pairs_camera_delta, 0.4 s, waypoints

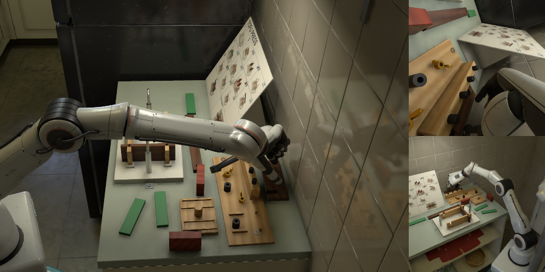R 207 97 1335, 53 63 57, -4 -65 76, 38, tips 22 25 177, 22 108 178, 9 62 106, -14 57 94, -30 55 84. Base. Camera 950, 3 -78 -62

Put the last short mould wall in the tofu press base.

position x=-2 y=+6 z=+4 rotation rx=-0.5 ry=-0.3 rz=-0.4 grip=+1 thumb thumb_x=+0 thumb_y=+0 thumb_z=+0 index index_x=+0 index_y=+0 index_z=+0 middle middle_x=+0 middle_y=+0 middle_z=+0 ring ring_x=+0 ring_y=+0 ring_z=+0 little little_x=+0 little_y=+0 little_z=+0 | base forward=+0 left=+0 turn_left=+0.0
